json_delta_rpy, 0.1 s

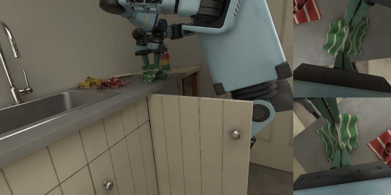R 464 1 1004, -22 8 -97, 35 94 0, 4. L 375 34 1006, 21 -7 -97, -34 -94 0, 4. Base. Camera -90 838 1064, 56 -79 -26, -83 -55 -12

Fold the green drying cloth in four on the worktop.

{"right": {"position": {"x": 1.7, "y": 6.8, "z": 5.7}, "rotation": {"roll": -0.1, "pitch": 0.1, "yaw": 0.6}, "grip": 0.05}, "left": {"position": {"x": 1.8, "y": 5.1, "z": 6.5}, "rotation": {"roll": -0.1, "pitch": 0.0, "yaw": 0.6}, "grip": 0.00}}
